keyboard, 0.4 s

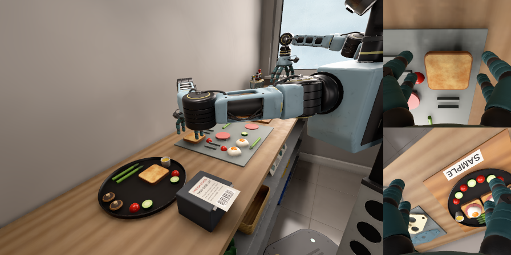R 534 200 1097, 0 100 0, -94 0 -35, 112, tips 19 -66 131, 19 66 131, -19 66 131, -19 -66 131. L -38 352 766, 0 100 -1, -78 1 62, 93, tips 19 55 131, 19 -55 131, -19 -55 132, -19 55 131. Base. Camera 418, -3 39 92, 100 8 0

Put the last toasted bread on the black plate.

L> d7 w9
